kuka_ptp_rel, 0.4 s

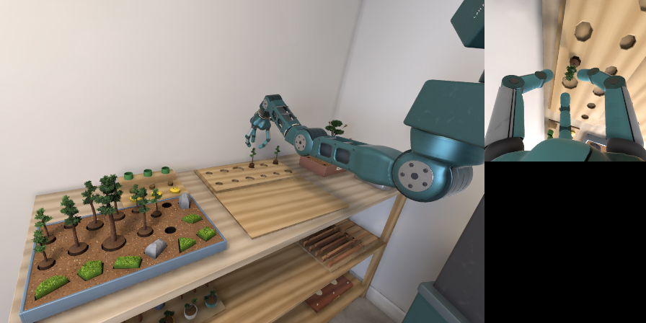R joints -17 77 39 -9 -64 -163, 763 194 145, 21 10 -97, -98 -2 -21, 46, tips 0 -31 152, 27 16 153, -27 16 152. Torso joints 542. Base. Camera -278 468 477, 91 -19 -37, -17 -98 10

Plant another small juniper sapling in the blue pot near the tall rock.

PTP_REL {A1 -0.01, A2 -4.96, A3 0.96, A4 -0.35, A5 3.95, A6 0.74}
GRIP(39.8)
SET_thumb({thumb_x 0.0, thumb_y 4.6, thumb_z 0.0})
SET_index({index_x -5.7, index_y -2.8, index_z 0.0})
SET_middle({middle_x 4.9, middle_y -2.1, middle_z 0.1})
